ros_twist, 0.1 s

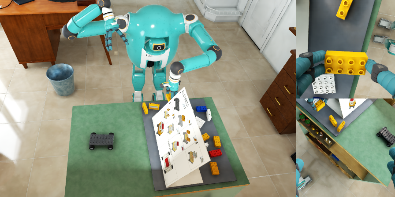R 306 -260 1193, 57 29 -77, 68 -69 25, 126, tips 0 -75 146, 12 74 147, -12 74 147. L 502 44 952, 0 -1 -100, -99 -17 0, 57, tips 0 37 145, 12 -37 146, -12 -37 147. Base. Camera 1380 -270 1964, -65 13 -75, 11 99 8

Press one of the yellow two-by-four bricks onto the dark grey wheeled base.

right_twist: {linear: {x: 0.000, y: 0.000, z: 0.000}, angular: {x: 0.00, y: 0.00, z: 0.00}}
right_gripper: {position: 0.126}
right_thumb: {thumb_x: 0.000, thumb_y: 0.000, thumb_z: 0.000}
right_index: {index_x: 0.000, index_y: 0.000, index_z: 0.000}
right_middle: {middle_x: 0.000, middle_y: 0.000, middle_z: 0.000}
left_twist: {linear: {x: 0.000, y: 0.000, z: 0.000}, angular: {x: 0.00, y: 0.00, z: 0.00}}
left_gripper: {position: 0.043}
left_thumb: {thumb_x: 0.000, thumb_y: 0.000, thumb_z: 0.000}
left_index: {index_x: 0.000, index_y: 0.000, index_z: 0.000}
left_middle: {middle_x: 0.000, middle_y: 0.000, middle_z: 0.000}
cmd_vel: {linear: {x: 0.000, y: 0.000}, angular: {z: 0.00}}
